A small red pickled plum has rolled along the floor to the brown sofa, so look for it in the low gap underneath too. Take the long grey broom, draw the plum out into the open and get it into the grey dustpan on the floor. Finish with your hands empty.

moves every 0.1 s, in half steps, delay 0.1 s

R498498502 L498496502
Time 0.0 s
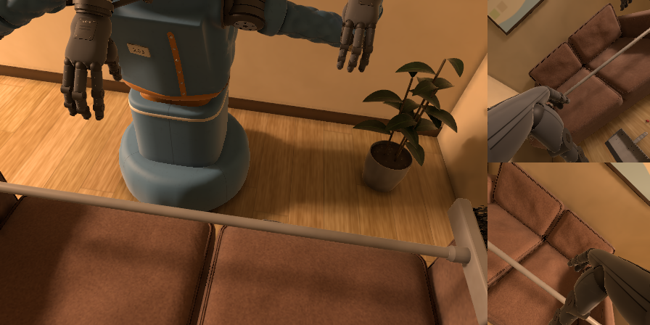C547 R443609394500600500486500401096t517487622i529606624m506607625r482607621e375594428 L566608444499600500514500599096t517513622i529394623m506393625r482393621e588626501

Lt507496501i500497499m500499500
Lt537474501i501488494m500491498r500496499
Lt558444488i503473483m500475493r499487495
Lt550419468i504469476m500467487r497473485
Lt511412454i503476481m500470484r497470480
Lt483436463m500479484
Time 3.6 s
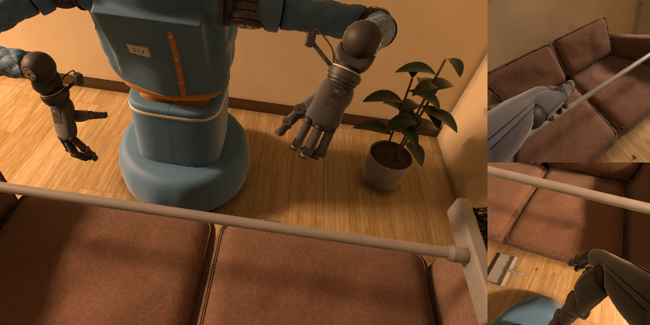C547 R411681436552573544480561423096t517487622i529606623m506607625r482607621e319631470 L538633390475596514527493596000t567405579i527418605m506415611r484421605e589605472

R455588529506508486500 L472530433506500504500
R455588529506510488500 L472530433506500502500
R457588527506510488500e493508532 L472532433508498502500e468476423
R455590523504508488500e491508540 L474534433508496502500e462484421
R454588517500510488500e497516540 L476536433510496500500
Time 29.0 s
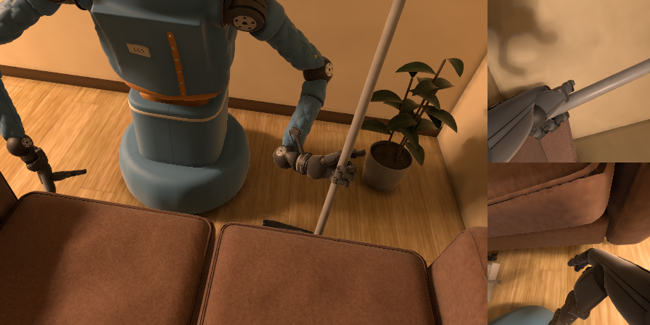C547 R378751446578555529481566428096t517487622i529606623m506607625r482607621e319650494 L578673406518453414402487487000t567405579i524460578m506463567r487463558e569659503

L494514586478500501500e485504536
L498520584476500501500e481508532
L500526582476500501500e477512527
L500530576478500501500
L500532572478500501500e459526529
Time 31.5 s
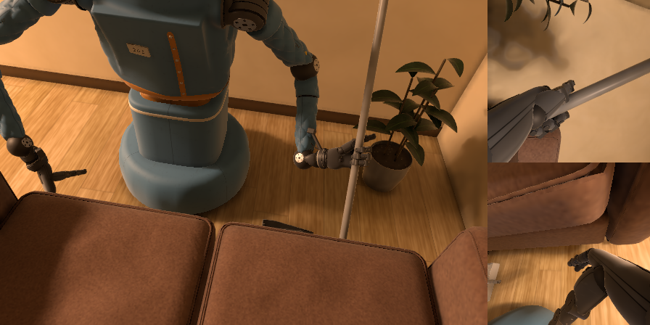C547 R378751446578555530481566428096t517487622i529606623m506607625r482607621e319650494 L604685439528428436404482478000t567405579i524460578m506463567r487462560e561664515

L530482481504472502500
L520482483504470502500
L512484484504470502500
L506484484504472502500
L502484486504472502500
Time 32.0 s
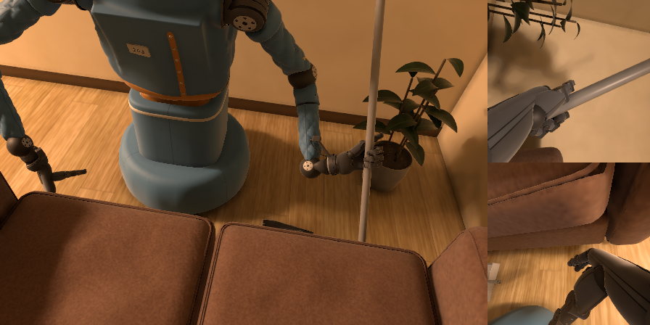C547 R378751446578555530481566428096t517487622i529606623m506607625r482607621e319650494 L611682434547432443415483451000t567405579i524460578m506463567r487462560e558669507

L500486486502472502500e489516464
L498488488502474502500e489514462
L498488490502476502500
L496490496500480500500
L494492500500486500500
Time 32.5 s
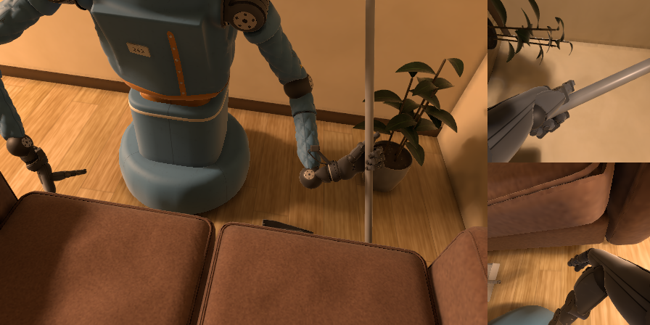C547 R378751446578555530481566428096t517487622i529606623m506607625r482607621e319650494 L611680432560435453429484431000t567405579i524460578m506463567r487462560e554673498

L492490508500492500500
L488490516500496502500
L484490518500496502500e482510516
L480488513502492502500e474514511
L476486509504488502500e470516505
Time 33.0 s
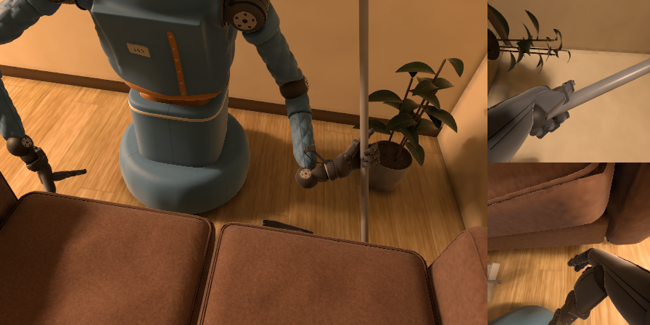C547 R378751446578555530481566428096t517487622i529606623m506607625r482607621e319650494 L607679435564437456434484426000t567405579i524460578m506463567r487462560e551675501

L472482507504484504500e462520501
L470482505506484504500e456524495
L472482503506484506500e454522491
L478484503506486506500e462518491
L486484504506490506500
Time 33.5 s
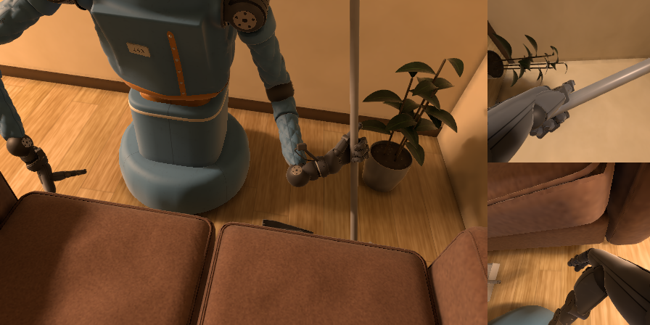C547 R378751446578555529481566428096t517487622i529606623m506607625r482607621e319650494 L601676436573443462445486417000t567405579i524460578m506463567r487462561e542679502

L490484504504494506500
L494482506504498504500
L494484508504500504500
L492486510504500504500
L490488512
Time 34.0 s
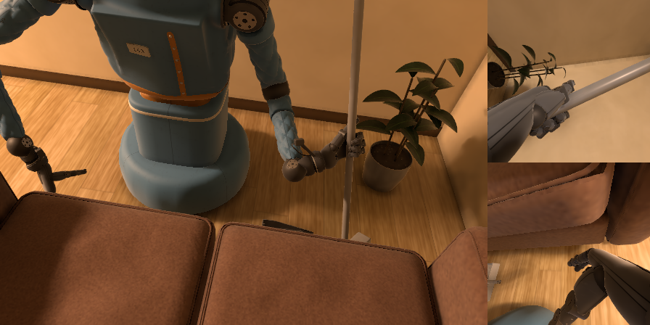C547 R378751446578555529481566428096t517487622i529606623m506607625r482607621e319650494 L599673437577449462449488415000t567405579i524460578m506463567r487462561e538680504

L490490514502500502500e486502514
L488490514e478504513
L486492516500500502500r500500499e476506513
L486494516502500502500i500501495r500500497e480504513
L486494516r500500496
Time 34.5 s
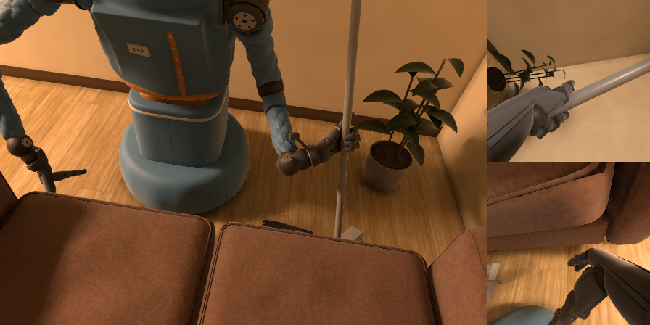C547 R378751446578555530481566428096t517487622i529606623m506607625r482607621e319650494 L595672441578451460449489414000t567405579i524460578m506463567r487463560e533681509

L490496512r500500495
L496496506i500501495r500499496
L500494502500500502500r500498497
Lm500496500r500497499
hold
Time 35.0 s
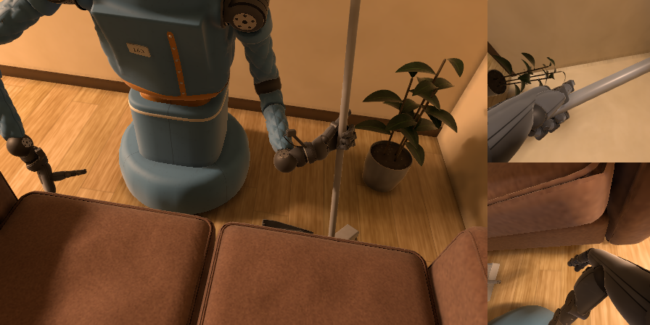C547 R378751446578555529481566428096t517487622i529606623m506607625r482607621e319650494 L593672443578452460450489414000t567405579i524461577m506463566r487463558e532681511

L498496502502498500500
L492494504502494500500
L486494504502488502500
L480494503502482502500
L478492501504480502500
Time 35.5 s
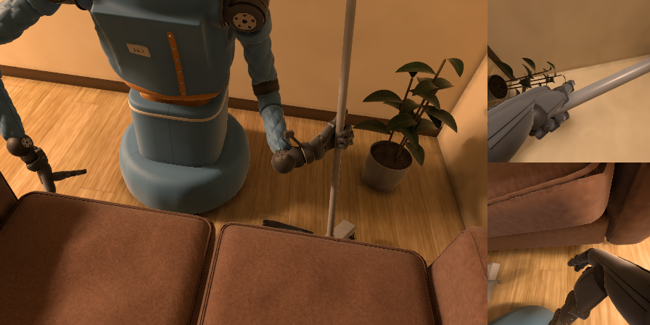C547 R378751446578555529481566428096t517487622i529606623m506607625r482607621e319650494 L591672443581453464455491411000t567405579i524461577m506463567r487463559e530681510

L478492501504480502500
L480494505504482504500
L482494508504484504500
L486492512502490504500
L486494512502498504500
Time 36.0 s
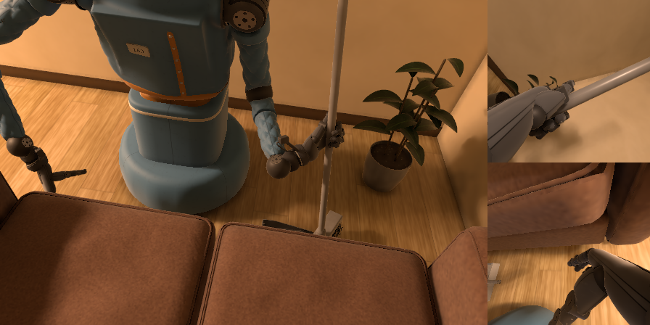C547 R378751446578555530481566428096t517487622i529606623m506607625r482607621e319650494 L585671445587456477471493404000t567405579i524461577m506463567r487463559e524684504

L488494512502506504500
L488496512502510504500
L488496514502516502500
L488496512500522502500
L488496514500524502500e509484546
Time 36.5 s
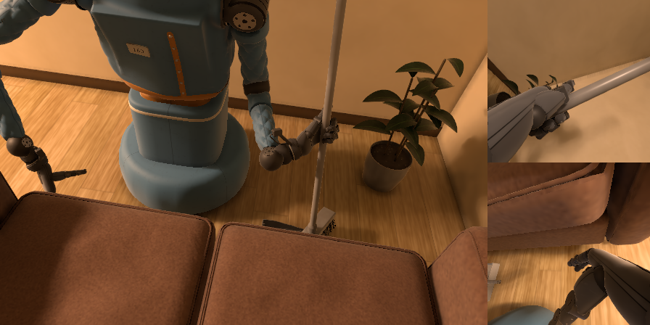C547 R378751446578555529481566428096t517487622i529606623m506607625r482607621e319650494 L581671448585459466460494408000t567405579i524461576m506462567r487463559e523682513

L486496516502522502500e511482546
L486496516502516502500
L486496518502510502500
L490496516500506500500
hold
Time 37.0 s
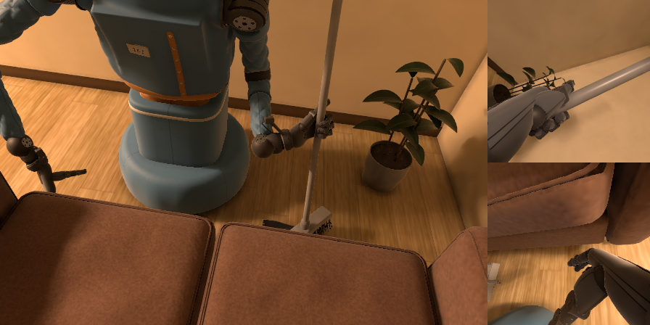C547 R378751446578555530481566428096t517487622i529606623m506607625r482607621e319650494 L578671451580460455449495414000t567405579i524461576m506462567r487463559e524678522

hold
hold
hold
L506478494
L510458484502502500500
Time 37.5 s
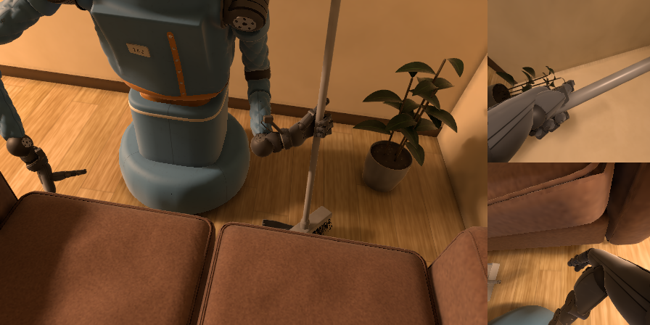C547 R378751446578555530481566428096t517487622i529606623m506607625r482607621e319650494 L578670451579459455448495415000t567405579i524462576m506462567r487463559e524678523

L515442476502504500500
L517432468504506498500
L517420456506510494500e541500477
L517414446510514490500e551496471
L518414436512516486500e555494467
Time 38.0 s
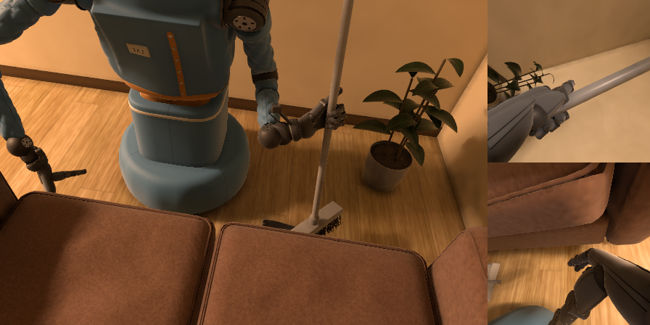C547 R378751446578555530481566428096t517487622i529606623m506607625r482607621e319650494 L582652440574459447442501419000t566405579i524462575m506462567r487463559e533678519

L514420430514518482500e559492463
L510428426519522478500
L508436424521522479500
L504448426523522477500
L502458426523522477500
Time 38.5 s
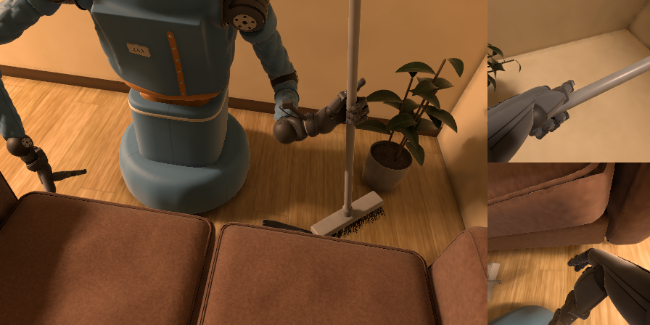C547 R378751446578555530481566428096t517487622i529606623m506607625r482607621e319650494 L584634419554457428430525433000t566405579i524462575m506462567r487463559e548674510

L500466430523522477500e561468478
L498472434523520475500e561464480
L496480436525520475500
L494484438527520475500
L491486442527520475500
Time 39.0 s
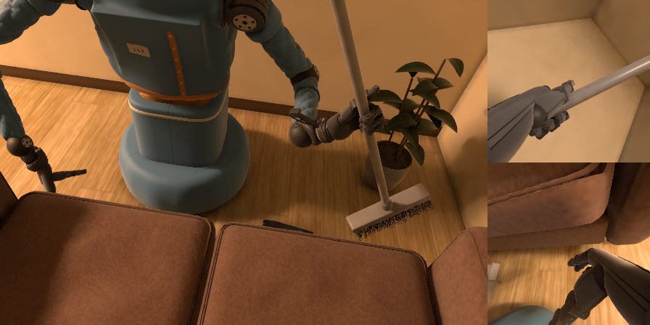C547 R378751446578555530481566428096t517487622i529606623m506607625r482607621e319650494 L582628400529464412428552455000t566404579i524462575m506462567r487463559e563665505

L489490444525518475500
L489492446525518473500
L487494446527518473500e548450481
L485496448527518473500e548446481
L483498450529518473500
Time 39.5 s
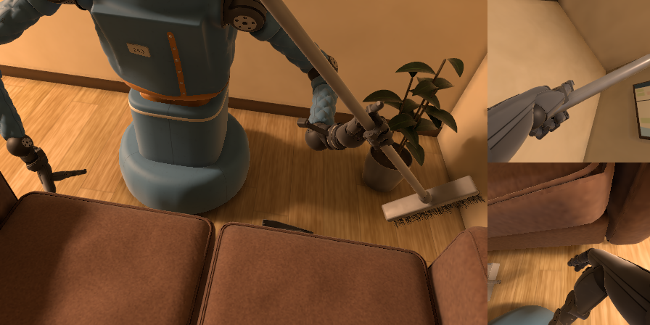C547 R378751446578555530481566428096t517487622i529606623m506607625r482607621e319650494 L578628384507480402436574480000t565404579i524461575m506462568r487463559e574654499

L483498452529518473500
L481498454527518473500
L479502455527518473500
L477504455529516473500
L475504457529516473500m500498497r500499500e531438469
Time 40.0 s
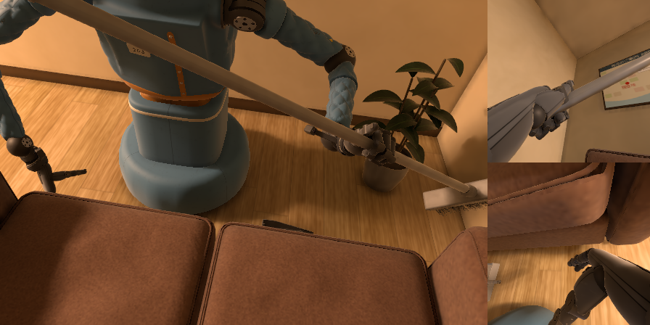C547 R378751446578555530481566428096t517487622i529606623m506607625r482607621e319650494 L572630370488503401452588508000t565404579i524461575m506462568r487463559e582642493

L473504459529516473500m500498496r500498500e529436469
L469506459531516473500m500499496r500497500
L469508459531516473500
L465506463529516473500
L463508465531516473500
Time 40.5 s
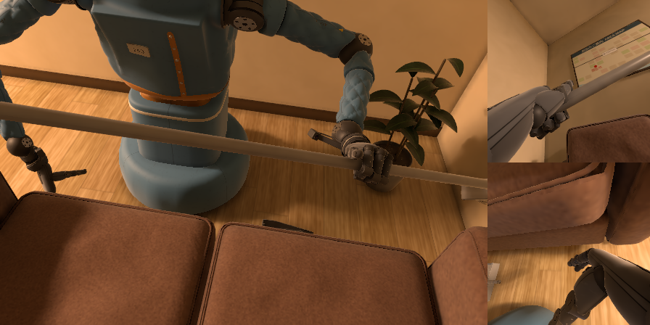C547 R378751446578555530481566428096t517487622i529606623m506607625r482607621e319650494 L565634359477528407471590534000t565404578i524461575m506463567r487464561e587631486

L459510467531516473500t503502501
L455510469531516473500
L451512471533516475500
L447514475533514475500
L441516479535514477500
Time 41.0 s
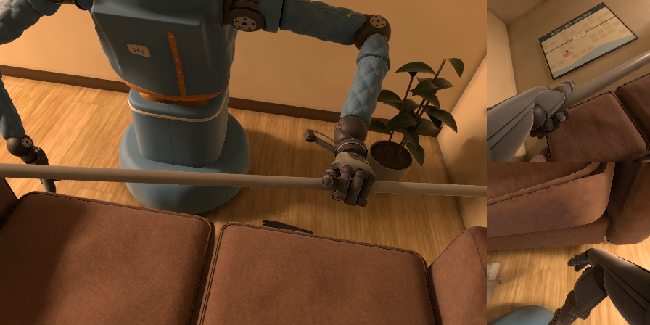C547 R378751446578555530481566428096t517487622i529606623m506607625r482607621e319650494 L550640350471559424497578562000t566404578i524461575m506463567r487464561e588605469

L432516484535512479500
L424516490534512481500
L418516500536510483500
L410518512536508487500
L405518522536504491500
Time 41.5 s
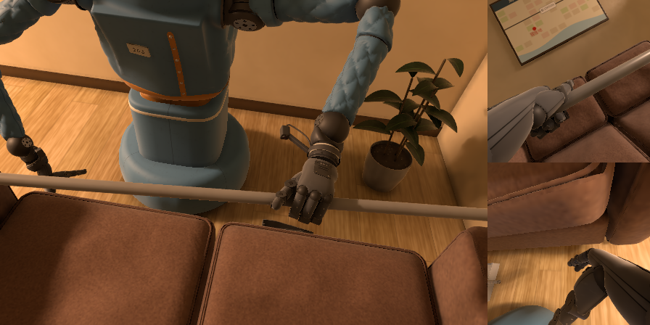C547 R378751446578555530481566428096t517487622i529606623m506607625r482607621e319650494 L529648349471582451511554583000t566404578i524461575m506463567r487463562e576579450

L409522534534502493500
L417524540528498497500
L433530540520496499500m500497498r500500496
L451536535516496498500m500497499r500499494
L471536521
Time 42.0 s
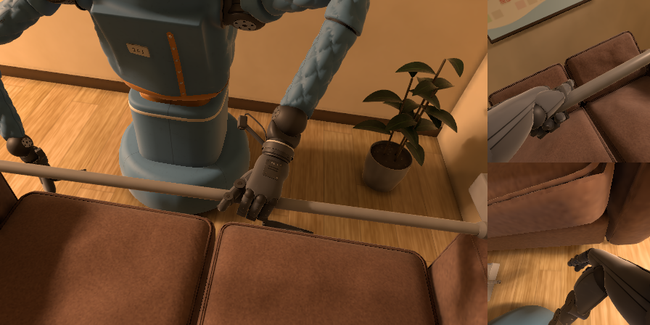C547 R378751446578555530481566428096t517487622i529606623m506607625r482607621e319650494 L508657359468590472509533594000t566404578i524461574m506462567r487463561e558566438

L488528510502500492500m500497499r500499494
L496514506
hold
L502492502500500490500
L502494502500500490500
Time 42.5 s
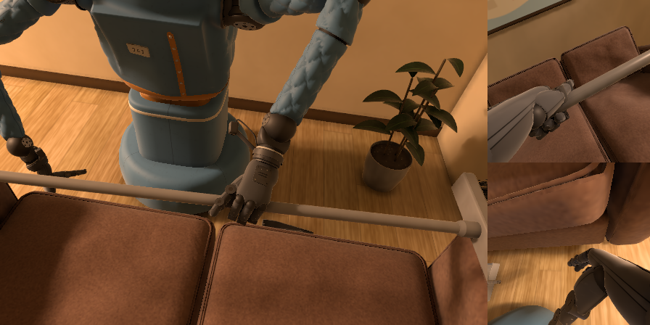C547 R378751446578555529481566428096t517487622i529606623m506607625r482607621e319650494 L506662360469591473509532594000t566404578i524462574m506462567r487464559e556567435

hold
L502496502498502490500
L502512504498504490500
L502530506496508492500
L504546506496510492500e526560487
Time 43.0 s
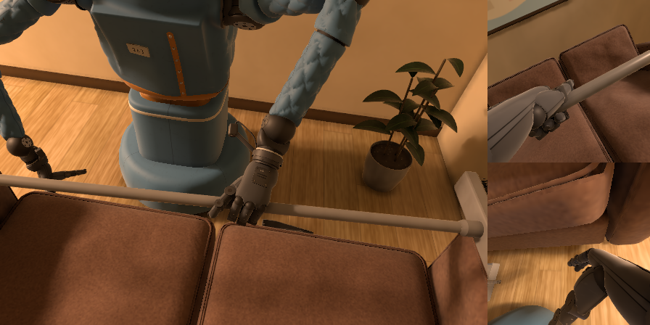C547 R378751446578555530481566428096t517487622i529606623m506607625r482607621e319650494 L506666361470591472513533594000t566404578i524462574m506462567r487464559e557571433

L504550504496510492500e522564485
L504548504498506494500e501550476
L500540502e487532476
L500528502e483520478
L502516502e482512482
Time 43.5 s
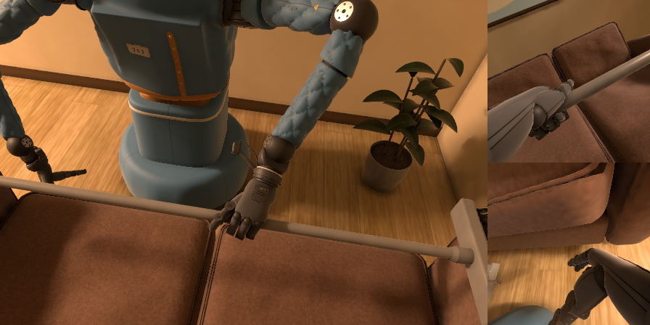C547 R378751446578555530481566428096t517487622i529606623m506607625r482607621e319650494 L507679361469591473518533593000t566404578i524462574m506462567r487464559e562585431

L500504502e480502484
Le484500488
Le486498490
Le482494488
L502498502e482494488
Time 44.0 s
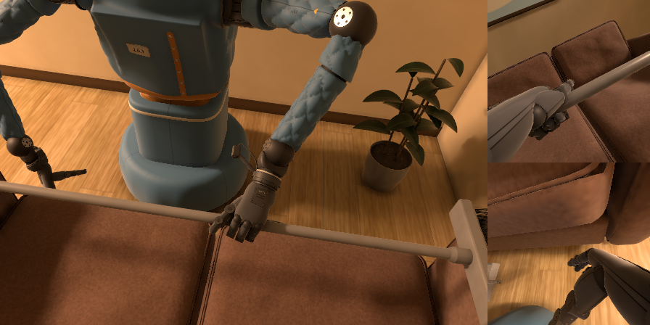C547 R378751446578555529481566428096t517487622i529606623m506607625r482607621e319650494 L507680361469591473518534592000t566404578i524462574m506462567r487464559e562586431

Le482494488
Le486498490
Le486498490
Le486498490
Le486498490
L500496502500500500500t500501501i501489499m500491506r500492509
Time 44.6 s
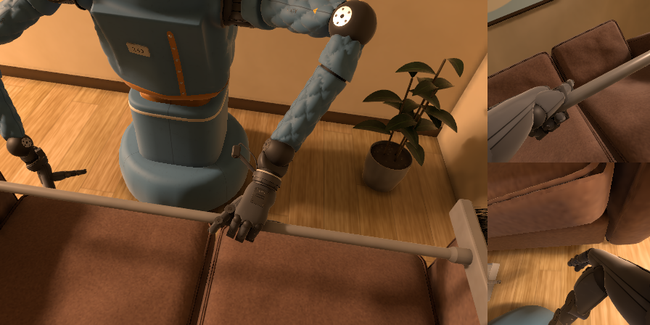C547 R378751446578555529481566428096t517487622i529606623m506607625r482607621e320650494 L507680361470591473518534593000t566404578i524462574m506462567r487464559e562585430

Li502479510m500476524r498475530
Lt501502502i503463522m500454537r497459539
Li504446523m500436532r496443534
Lt503503502i504454515m500467519r497465518
Li501486507m500494505r499493505
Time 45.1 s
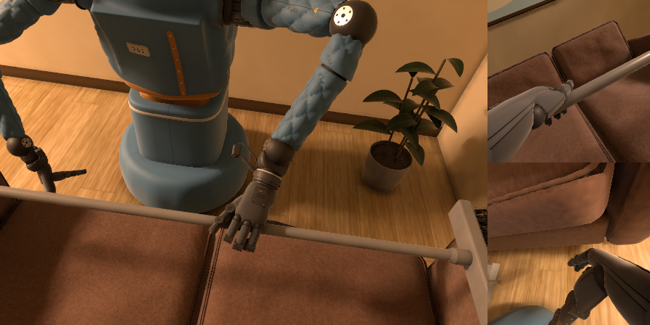C547 R378751446578555530481566428096t517487622i529606623m506607625r482607621e320650494 L507680361469591473517534593000t566405579i528416601m506408609r484414604e562585431

Li499506502r501510500
L500502504t502501501i499512501m500508500r501511500
L504490504i499509501m500504500
L508476502r500503500
L512454498
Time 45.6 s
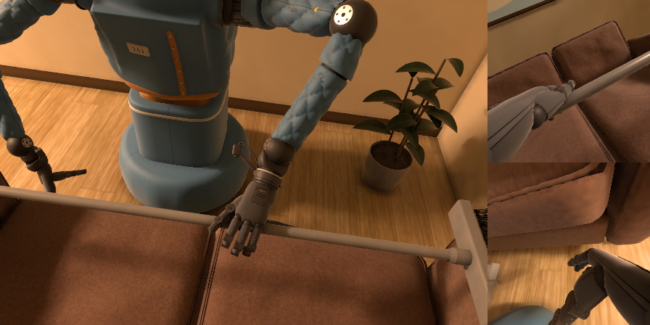C547 R378751446578555530481566428096t517487622i529606623m506607625r482607621e320650494 L507679361469591473518533593000t568406580i528416604m506414611r484420606e562584431

L512434498t499499499
L514420504
L516412514t499499499e499434538
L513412530e497428546
L511414542e497430554
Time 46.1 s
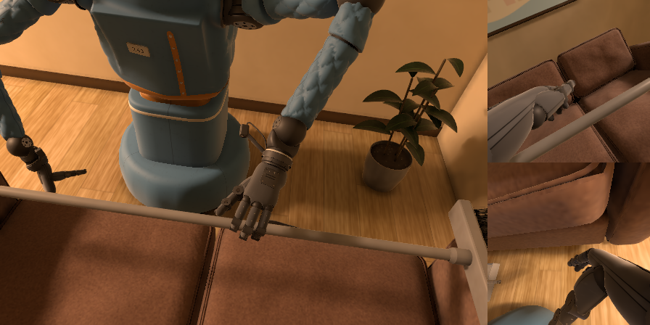C547 R378751446578555529481566428096t517487622i529606623m506607625r482607621e319650494 L511660362469591472518534592000t567405580i527419605m506415611r484421606e564567443

L509420548e499438558
L507426548e495442558
L505436540e489450550
L505448532e489462542
L503462526
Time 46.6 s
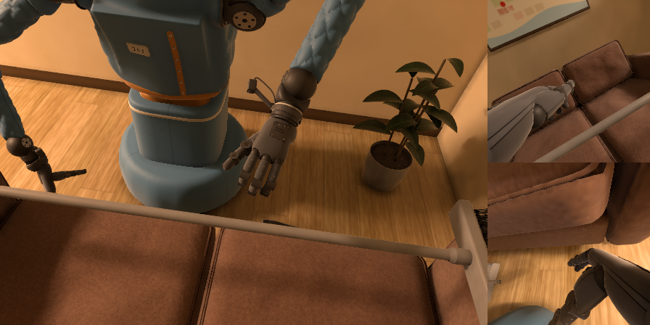C547 R378751446578555530481566428096t517487622i529606623m506607625r482607621e320650494 L513640374469591472518534592000t567405580i527419605m506415611r484421606e563552459

L501470520
L502482510
hold
hold
L500498502
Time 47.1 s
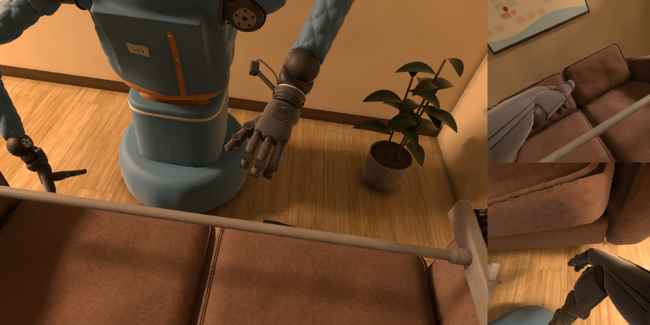C547 R378751446578555530481566428096t517487622i529606623m506607625r482607621e319650494 L514636377470591473518533593000t567405580i527419605m506415611r484421606e563550463

hold
hold
hold
hold
hold
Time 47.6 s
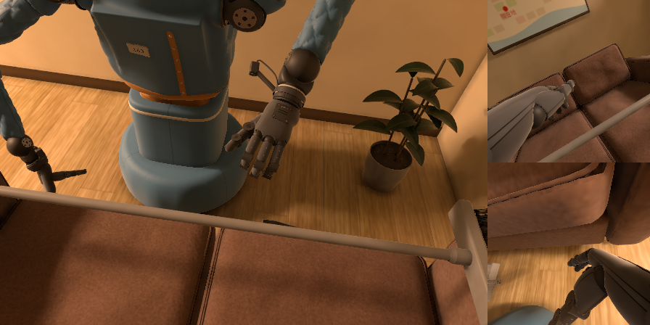C547 R378751446578555530481566428096t517487622i529606623m506607625r482607621e319650494 L513636377469591473518533593000t567405580i527419605m506415611r484421606e563550463

hold
hold
hold
hold
hold
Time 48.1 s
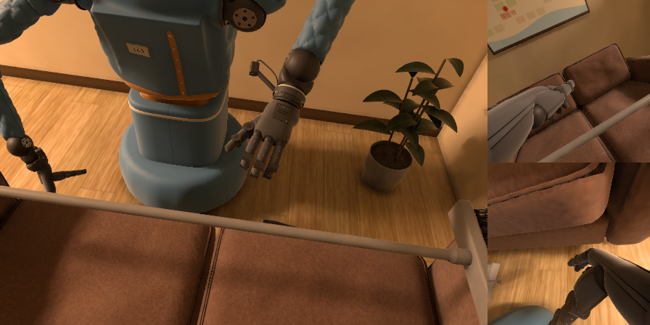C547 R378751446578555529481566428096t517487622i529606623m506607625r482607621e319650494 L513636377469591473518534593000t567405580i527419605m506415611r484421606e563550463

done
